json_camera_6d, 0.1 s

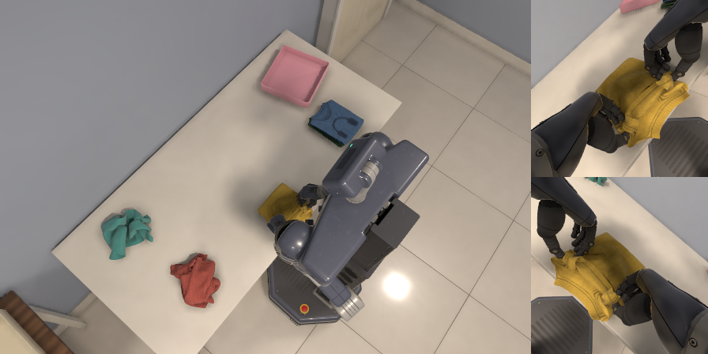R 179 123 1829, -1 55 83, -90 -37 24, 8, tips 16 41 122, 21 66 124, 4 63 124, -13 63 122, -28 65 109. L 76 219 1783, 14 41 90, 48 77 -42, 21, tips 15 -28 124, 21 -64 125, 4 -65 125, -13 -65 121, -28 -67 109. Base. Camera 1747, 2 -41 -91
{"right": {"position": [0.179, 0.123, 1.829], "rotation": [-0.439, 0.748, -0.498, -0.898, -0.371, 0.236], "gripper": 0.008, "thumb": [0.016, 0.041, 0.122], "index": [0.021, 0.066, 0.124], "middle": [0.004, 0.063, 0.124], "ring": [-0.013, 0.063, 0.122], "little": [-0.028, 0.065, 0.109]}, "left": {"position": [0.076, 0.219, 1.783], "rotation": [0.864, -0.494, 0.094, 0.484, 0.767, -0.421], "gripper": 0.021, "thumb": [0.015, -0.028, 0.124], "index": [0.021, -0.064, 0.125], "middle": [0.004, -0.065, 0.125], "ring": [-0.013, -0.065, 0.121], "little": [-0.028, -0.067, 0.109]}, "base": [0.000, 0.000, 0.000]}

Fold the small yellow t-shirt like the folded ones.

{"right": {"position": [0.180, 0.124, 1.829], "rotation": [-0.440, 0.747, -0.498, -0.898, -0.370, 0.237], "gripper": 0.013, "thumb": [0.015, 0.036, 0.123], "index": [0.021, 0.068, 0.125], "middle": [0.004, 0.062, 0.124], "ring": [-0.013, 0.062, 0.122], "little": [-0.028, 0.064, 0.109]}, "left": {"position": [0.077, 0.219, 1.783], "rotation": [0.864, -0.495, 0.091, 0.483, 0.766, -0.424], "gripper": 0.021, "thumb": [0.015, -0.028, 0.124], "index": [0.021, -0.064, 0.125], "middle": [0.004, -0.065, 0.125], "ring": [-0.013, -0.065, 0.122], "little": [-0.028, -0.068, 0.109]}, "base": [0.000, 0.000, 0.000]}
